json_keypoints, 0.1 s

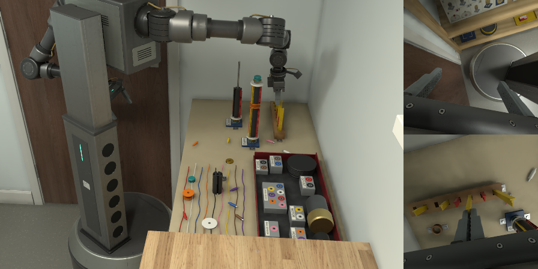R 524 -493 907, 5 -7 -100, -79 -61 0, 3. L 134 105 808, 30 -34 -89, -95 -18 -25, 110. Base. Camera -1005 -1365 1814, 64 55 -53, 66 -76 1
{"right": {"points": [517.4, -484.6, 1026.9, 532.9, -485.8, 907.4, 514.9, -499.6, 907.3]}, "left": {"points": [97.6, 146.5, 914.3, 71.9, 93.5, 791.2, 195.5, 117.0, 823.9]}, "base": [0.0, 0.0, 0.000]}

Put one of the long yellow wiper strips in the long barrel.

{"right": {"points": [517.4, -484.7, 1032.7, 531.9, -486.7, 913.2, 516.0, -498.9, 913.2]}, "left": {"points": [97.8, 146.6, 914.5, 72.2, 93.5, 791.4, 195.8, 117.0, 824.2]}}
